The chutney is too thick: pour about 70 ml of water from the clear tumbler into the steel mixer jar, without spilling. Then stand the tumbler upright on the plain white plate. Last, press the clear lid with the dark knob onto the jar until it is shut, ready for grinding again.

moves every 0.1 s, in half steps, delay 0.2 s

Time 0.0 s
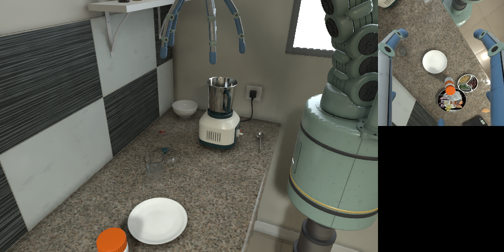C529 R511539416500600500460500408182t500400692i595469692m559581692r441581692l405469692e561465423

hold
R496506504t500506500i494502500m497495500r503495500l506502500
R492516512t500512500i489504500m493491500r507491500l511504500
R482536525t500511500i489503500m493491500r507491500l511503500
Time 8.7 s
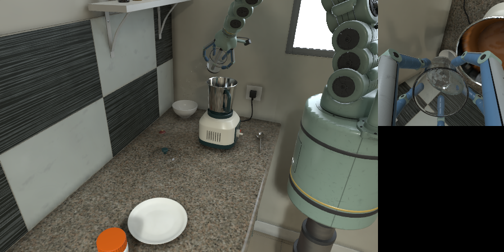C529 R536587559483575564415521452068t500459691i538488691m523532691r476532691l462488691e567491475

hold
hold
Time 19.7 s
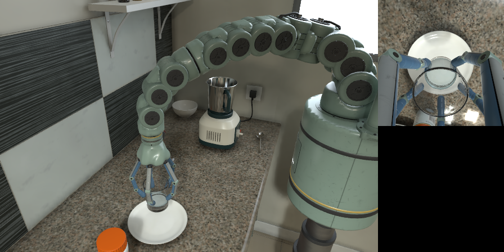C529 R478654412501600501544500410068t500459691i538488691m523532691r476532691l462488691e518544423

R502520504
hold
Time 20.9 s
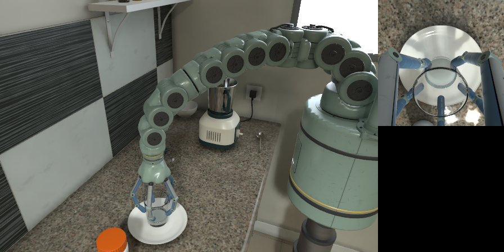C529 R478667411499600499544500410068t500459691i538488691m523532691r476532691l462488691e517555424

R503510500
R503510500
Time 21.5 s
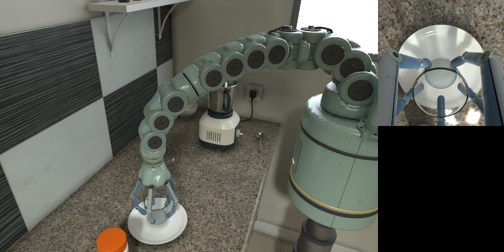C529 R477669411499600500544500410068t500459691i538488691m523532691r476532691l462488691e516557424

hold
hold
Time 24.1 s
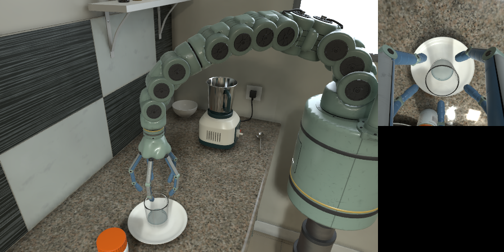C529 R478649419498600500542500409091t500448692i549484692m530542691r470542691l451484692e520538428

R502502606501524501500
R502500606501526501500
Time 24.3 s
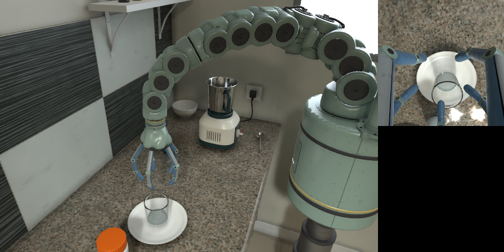C529 R478648431498600499536500407091t500448692i549484692m530542691r470542691l451484692e520536435

R501500605503528503500
R501498605503528506500
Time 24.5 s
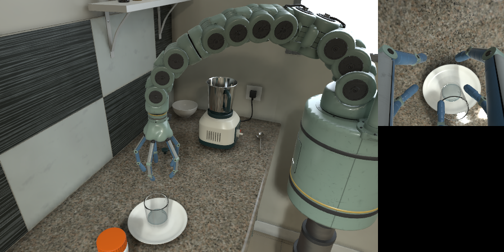C529 R478648442497600500528500404091t500448692i549484692m530542691r470542691l451484692e520535442

R501498605502528504500
R499500606502528504500
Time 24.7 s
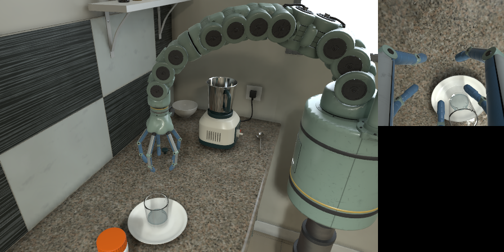C529 R478648453497600500518501402091t500448692i549484692m530542691r470542691l451484692e521535449

R499502606503526503500
R501502605503526503500
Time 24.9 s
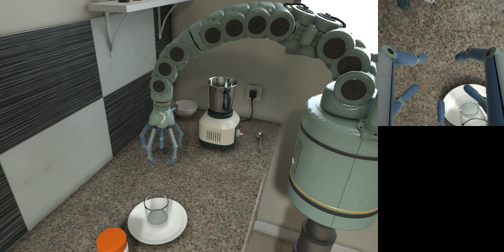C529 R478648464495600501508501400091t500448692i549484692m530542691r470542691l451484692e522535457

R501504605502522504500
R502506603502518504500
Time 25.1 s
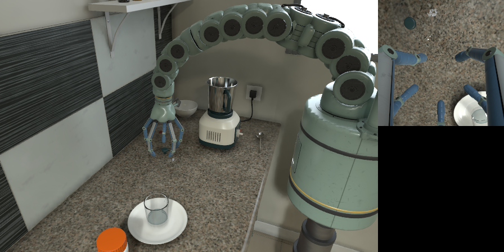C529 R478648475494600502498502400091t500448692i549484692m530542691r470542691l451484692e522536464

R501508596501512501500
R501512581501508501500
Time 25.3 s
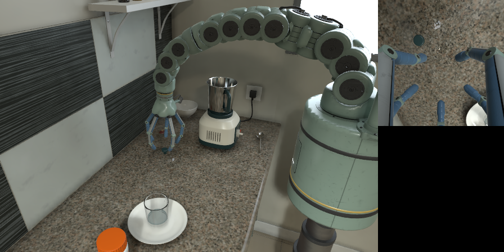C529 R479649486493600503490502401091t500448692i549484692m530542691r470542691l451484692e523538472

R498510558
R503504535501502501500
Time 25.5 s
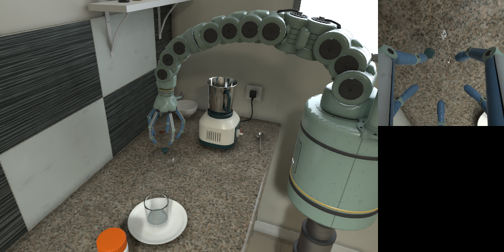C529 R479649495493600503485502401091t500448692i549484692m530542691r470542691l451484692e525542479

R499502516
hold
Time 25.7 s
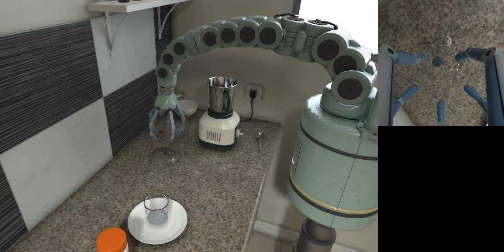C529 R479650504493600503483502401091t500448692i549484692m530542691r470542691l451484692e526545483

hold
hold
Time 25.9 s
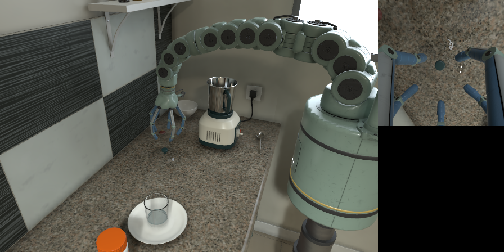C529 R479650506493600504483502402091t500448692i549484692m530542691r470542691l451484692e526546484

R500502500t500504500i497501500m498497500r502497500l503501500
R500504500t500505500i495502500m497496500r503496500l505502500
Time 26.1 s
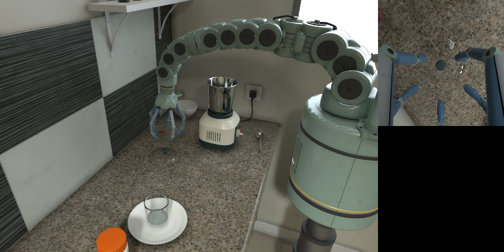C529 R479651506492600504483502402091t500448692i549484692m530542691r470542691l451484692e526546484

R500508500t500505500m497496500r503496500
R500510500t500505500i495502500m497496500r503496500l505502500
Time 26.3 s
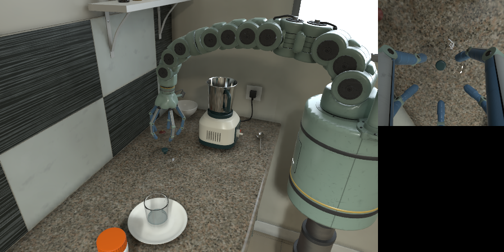C529 R479651506492600504483503402089t500449692i549484692m530541691r470541691l451484692e526546484

R499516501t500505500i495502500m497496500r503496500l505502500
R499520501t500505500i495502500m497496500r503496500l505502500
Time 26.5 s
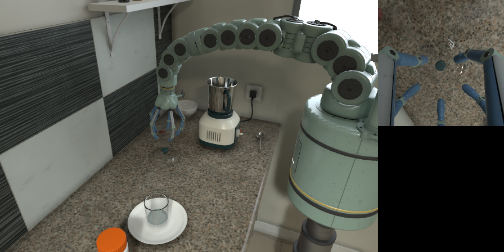C529 R479651506492600504483503402082t500453692i545485692m528538691r472538691l455485692e526546484

R497524500t500505500i495502500m497496500r503496500l505502500
R497528500t500505500i495502500m497496500r503496500l505502500
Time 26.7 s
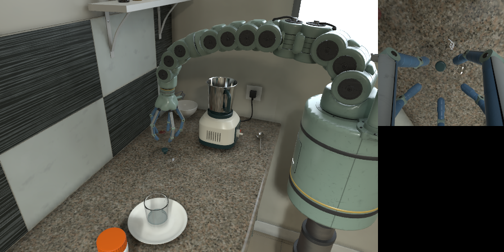C529 R479653506492600504483503402076t500456692i542486692m526536691r474536691l458486692e526548484

R497532500t500505500i495502500m497496500r503496500l505502500
R499536501t500506500i495502500m497496500r503496500l505502500
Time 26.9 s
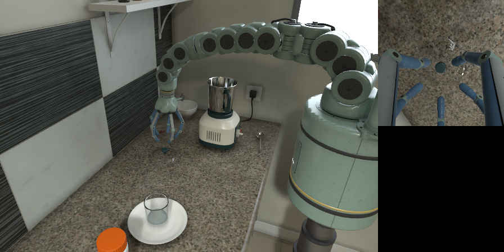C529 R478655506493600504483503402070t500460692i539487692m524534691r476533692l461487692e525550485

R496536502t500506500i495502500m497496500r503496500l505502500
R496536502t500505500i495502500m497496500r503496500l505502500
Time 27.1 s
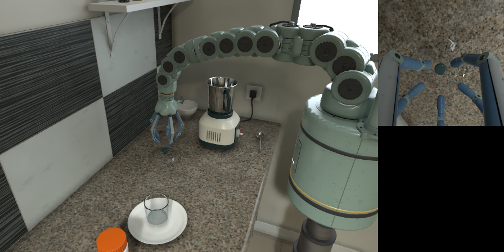C529 R478659506493600504483502402063t500463692i536488692m523531691r478531692l464488692e525554485

R499536501t500506500i495502500m497496500r503496500l505502500
R499532501t500505500i495502500m497496500r503496500l505502500
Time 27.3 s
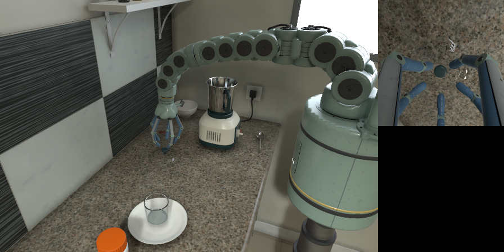C529 R478662506493600504483502402056t500467692i532489692m521528691r480528691l468490692e525558485

R496524504t500505500i495502500m497496500r503496500l505502500
R497520503t500505500i495502500m497496500r503496500l505502500
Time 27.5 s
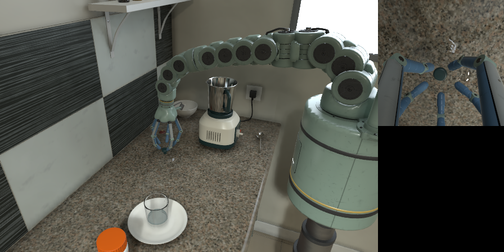C529 R478667506493600504483502402049t500471692i529491692m519526691r481526691l471491692e525562485

R500520500t500505500i495502500m497496500r503496500l505502500
R500514500t500505500i495502500m497496500r503496500l505502500
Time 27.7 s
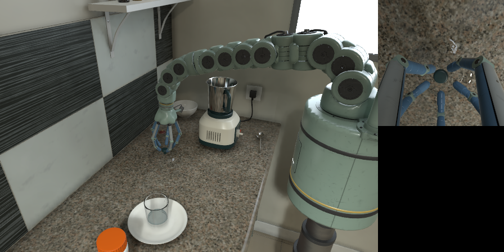C529 R477669507493600504483502402043t500474692i526492692m517523691r483523691l474492692e525565485

R499508501t500505500i495502500m497496500r503496500l505502500
R499504501t500505500i495502500m497496500r503496500l505502500
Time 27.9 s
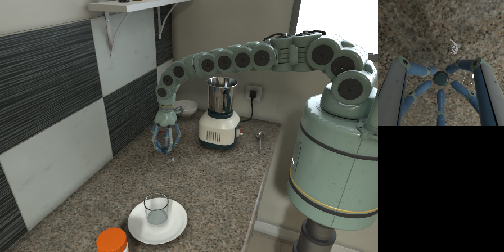C529 R477671507493600504483502402038t500477692i523492692m515521691r485521691l477492692e525568485

Rt500500499i495502500m497496500r503496500l505502500
Rt500499500i499500500m497496500r503496500l501500500
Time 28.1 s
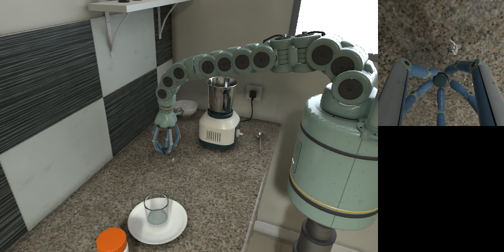C529 R477672507493600504483503402030t500481692i519494692m513518691r487518691l481494692e525569485

Rt500507498i492502497m497495498r504495498l508502497
Rt500516495i481506492m490487493r510486493l519506492
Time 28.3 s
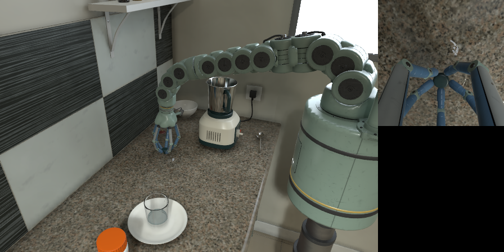C529 R477672507492600504483503402027t500482692i518494692m512517691r488517692l482494692e525569485

Rt500522491i471509486m484478488r516478487l529509486
Rt500523491i470510486m483476487r517476487l530510486
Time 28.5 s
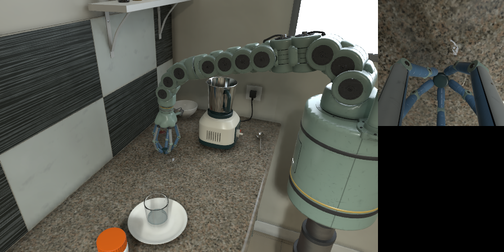C529 R477672507492600504483503402026t500481692i518494692m511516692r489516692l482494692e525569485

Rt500522491r517476487
hold
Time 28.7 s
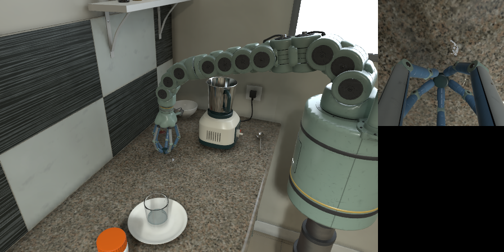C529 R477672507492600504483503402023t500483691i517495691m511515691r489515691l483495691e525569485

hold
R499488499
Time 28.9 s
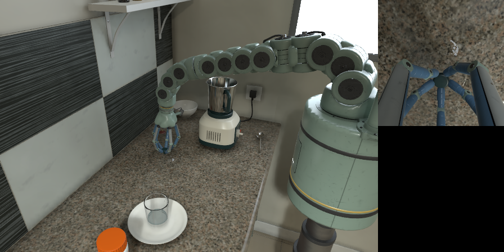C529 R477672507492600504483503402023t500483691i517495691m511515691r489515691l484495691e525569485

R500472500
R500444503
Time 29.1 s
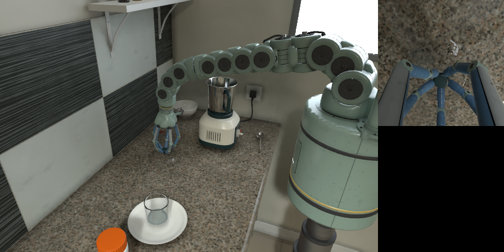C529 R477672507492600504483503402023t500483691i517495691m511515691r489515691l484495691e525569485

R504424501
R506402503
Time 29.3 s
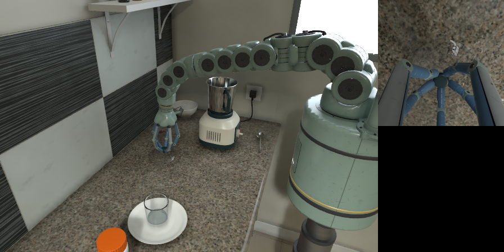C529 R477669507492600504483503402023t500483691i517495691m511515691r489515691l484495691e525566485

R513396501
R516390507500502497500
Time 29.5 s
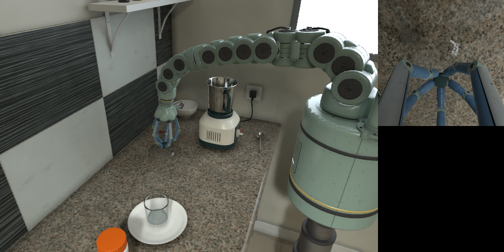C529 R477662507491600505483503402023t500483691i517495691m511515691r489515691l484495691e525557485

R523392508498504496500
R526394508497506497500
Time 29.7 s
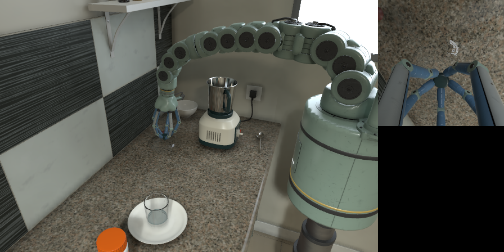C529 R478651507491600505483503402023t500483691i517495691m511515691r489515691l484495691e526546485

R529396508497510497500
R526392510499514499500
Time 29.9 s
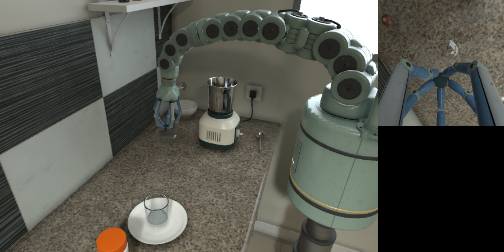C529 R480640508492600505481503402023t500483691i517495691m511515691r489515691l484495691e528536484

R527394509500516497500
R530396509498516496500
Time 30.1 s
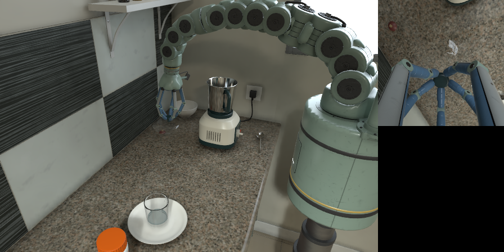C529 R484629509492600505478503403023t500483691i517495691m511515691r489515691l484495691e531526484

R533396512498518496500i471508487l529508487
R537400519497520497500i471508487l529508487
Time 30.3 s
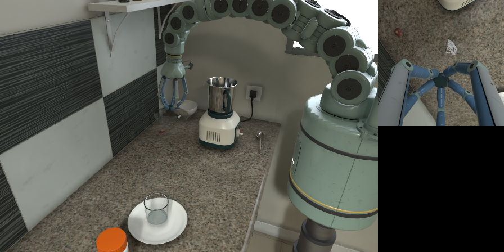C529 R487618510492600505472503404023t500483691i517495691m511515691r489515691l484495691e534517483

R548406525497520497500i471508487l529508487
R559420536500520497500i471508487r516476487l529508487
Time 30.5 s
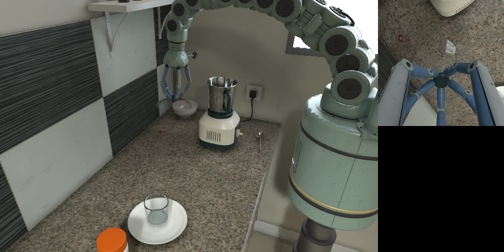C529 R490607511493600506466503406023t500483691i517495691m511515691r489515691l484495691e538509482

R572436543500518497500i471508487r516476487l529508487
R581452551499518499500i471508487r516476487l529508487
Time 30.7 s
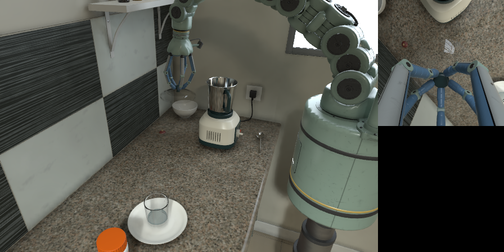C529 R493599513493600506461502408023t500483691i517495691m511515691r489515691l484495691e542502483

R588470558497518497500i471508487m484476488r516476487l529508487
R588484561498516496500i471508487m484476488r516476487l530508487
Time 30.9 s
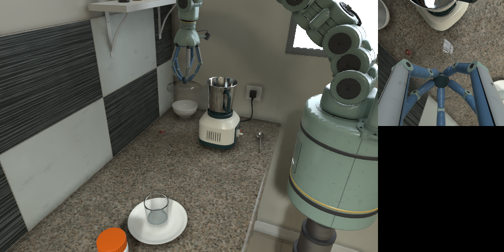C529 R502590518493600507454503411023t500483691i517495691m511515691r489515691l484495691e548496484

R590492562500512497500i471508487m484476488r516476487l530508487
R588498561500510497500i471508487m484476488r516476487l530508487
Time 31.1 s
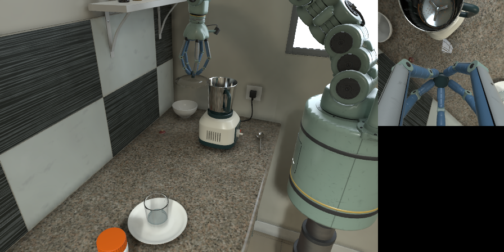C529 R509587522494600506449502414023t500483691i517495691m511515691r489515691l484495691e554492487

R590502562500508497500i471508487m484476487r516476487l530508486
R583512555i471508487m484476487r516476487l530508486
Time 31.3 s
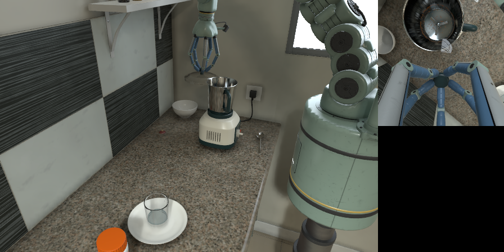C529 R521586530495600506444502417023t500483691i517495691m511515691r489515691l484495691e560490490

R571518547500502500500i471508487m484476487r516476487l530508486
R548520534i471507487m484476487r516476487l530507486
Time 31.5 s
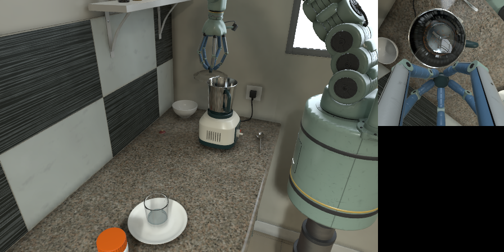C529 R530586536495600506441502419023t500483691i517495691m511515691r489515691l484495691e566490495

R526520519i471507487m484476487r516476487l530507486
R512514505i471507487m484476488r516475487l530507486
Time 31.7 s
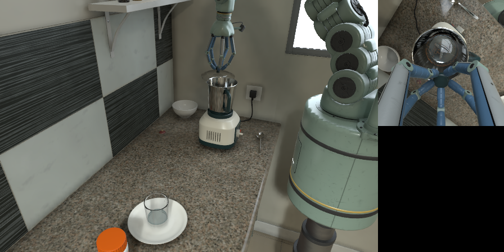C529 R538588541495600506441502419023t500483691i517495691m511515691r489515691l484495691e571490498

Ri471507487m484476488r516475487l530507486
Ri471507487m484476487r516475487l530507486
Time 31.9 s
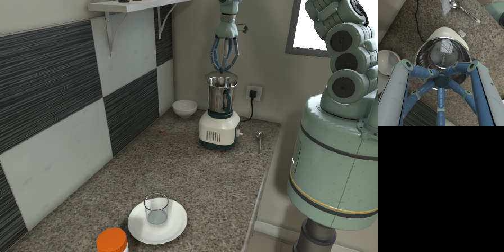C529 R541590544495600506441502420023t500483691i517495691m511515691r489515691l484495691e573491500

Ri471507487m484476487r516475487l530507486
Ri471507487m484476488r516475487l530507486
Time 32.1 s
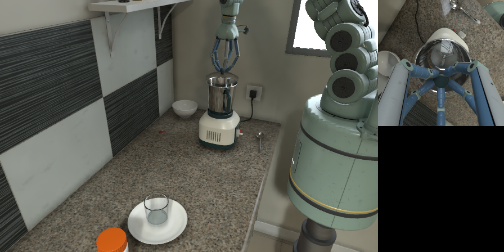C529 R542591544495600506441502419023t500483691i517495691m511515691r489515691l484495691e574491500

R500502500501502499500i471507487m484476488r516475487l530507486
R499506501i471507487m484476487r516475486l530507486
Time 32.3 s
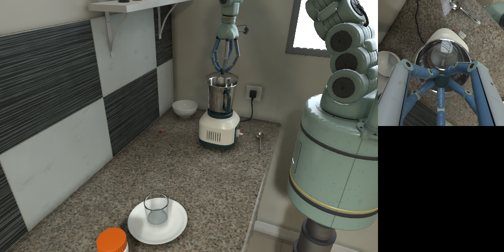C529 R542591544495600506441502420023t500483691i517495691m511515691r489515691l484495691e573491500

R499510501500502500500i471507487m484476487r516475486l530507486
R501514501i471507487m484476488r516475487l530507486
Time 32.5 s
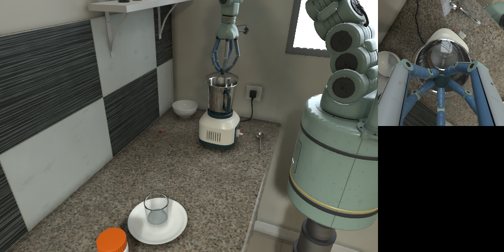C529 R542591544496600506440503420023t500483691i517495691m511515691r489515691l484495691e573491500

R501514501i471507487m485476487r516475487l530507486
R500510500i471507487m485476487r516475487l530507486
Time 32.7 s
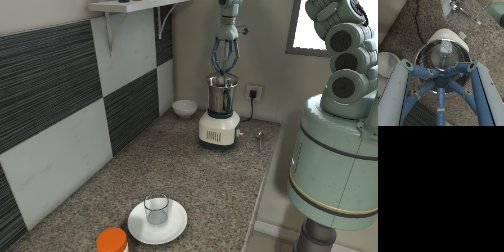C529 R542592544496600507440503420023t500483691i517495691m511515691r489515691l484495691e573492500

R499508501i471507487m485476487r516475487l530507486
R500508500i471507487m485476488r516475487l530507486
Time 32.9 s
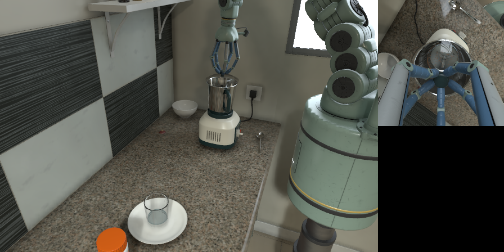C529 R542594544496600506440503420023t500483691i517495691m511515691r489514691l484495691e573493501

R500510500i471507487m485476488r516475487l530507486
R500510500i471507487m485476488r516475487l530507486
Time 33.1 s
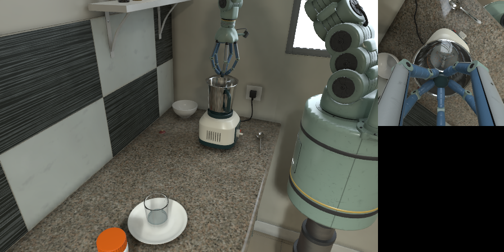C529 R542595544496600506440503420023t500483691i517495691m511515691r489514691l484495691e573493501

R500512500i471507487m485476488r516475487l530506486
R500518500i471506487m485476488r516475487l530506486
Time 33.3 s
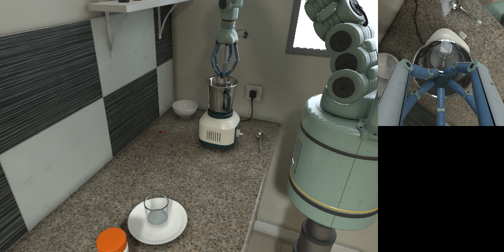C529 R542595544496600506440503420023t500483691i517495691m511515691r489514691l484495691e573493501

R500522500i471506487m485476488r516475487l530506486
R500524500i471510486
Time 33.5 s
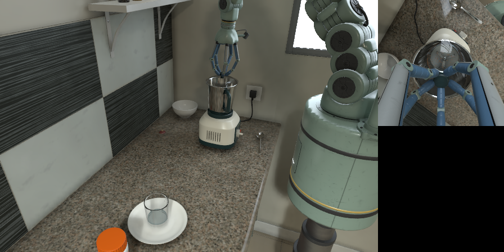C529 R542596544496600507440503420023t500483691i517495691m511515691r489515691l484495691e573493501

R500524500
hold
